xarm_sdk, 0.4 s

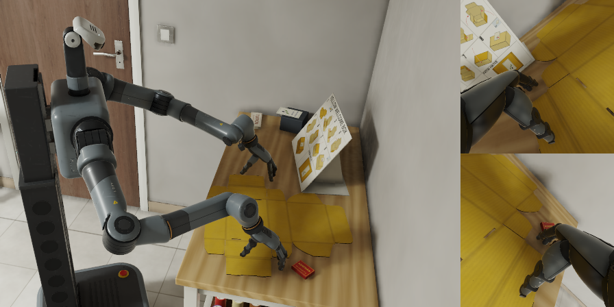R 538 -471 820, -13 5 -99, 93 -33 -14, 96, tips 17 -13 122, 29 106 123, 6 107 125, -18 107 121. L 687 -47 828, -14 5 -99, -93 32 15, 96, tips 17 13 122, 29 -106 123, 6 -107 124, -18 -107 121. Base. Camera 44 -1441 1870, 30 80 -53, 95 -32 6
right.set_servo_cartesian([538.5, -471.4, 820.4, -171.8, -0.1, 70.5])
right.set_gripper_position(850)
right.move_thumb(16.9, -12.8, 121.9)
right.move_index(29.1, 106.3, 123.3)
right.move_middle(5.6, 107.0, 124.6)
right.move_ring(-18.0, 106.8, 121.2)
left.set_servo_cartesian([687.2, -46.9, 828.3, 171.2, -0.1, -109.0])
left.set_gripper_position(850)
left.move_thumb(16.9, 12.9, 121.9)
left.move_index(29.1, -106.0, 123.5)
left.move_middle(5.6, -107.0, 124.3)
left.move_ring(-18.0, -107.0, 121.0)
base.move(0.0, 0.0, 0.0)

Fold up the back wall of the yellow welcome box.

right.set_servo_cartesian([539.4, -470.5, 796.3, -172.1, -0.1, 70.4])
right.move_thumb(16.8, -12.7, 122.2)
right.move_index(29.2, 106.4, 123.7)
right.move_middle(5.6, 106.8, 124.6)
right.move_ring(-18.0, 107.3, 121.5)
left.set_servo_cartesian([689.1, -47.3, 802.5, 171.9, 0.0, -109.0])
left.move_thumb(16.8, 12.6, 122.0)
left.move_middle(5.6, -107.2, 124.3)
